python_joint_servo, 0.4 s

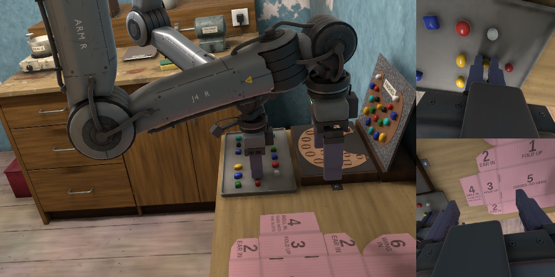R joints -10 4 -15 115 5 -104 10, 358 -173 201, 0 0 -100, 0 -100 0, 94. L joints -15 11 -41 93 8 -74 34, 228 67 20, 0 0 -100, 0 -100 0, 13. Torso joints 726. Base. Camera 247 -813 609, -13 87 -48, 99 7 -13
right.servo_j([-0.172, 0.069, -0.258, 2.005, 0.090, -1.822, 0.180])
right.gripper.move(0.094)
left.servo_j([-0.267, 0.187, -0.719, 1.616, 0.146, -1.291, 0.598])
left.gripper.move(0.013)
torso.move(0.726)
base.move(0.000, 0.000, 0.000)

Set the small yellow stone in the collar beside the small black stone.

left.servo_j([-0.270, 0.197, -0.713, 1.672, 0.147, -1.338, 0.592])
left.gripper.move(0.000)
